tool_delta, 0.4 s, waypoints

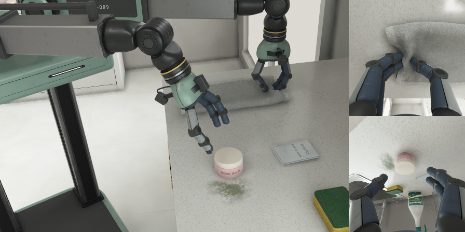R 37 545 754, 43 89 -15, 34 0 94, 83, tips 0 -51 146, 12 49 147, -12 50 147. L 220 621 1062, -3 100 -1, -100 -3 -7, 13, tips 0 15 145, 12 -15 146, -12 -14 147. Camera 641, -5 55 84, 100 9 0

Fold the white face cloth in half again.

R500500500500500500501t500500500i500500500m500500500 L500503502500500500487t500498499i500507500m500508500
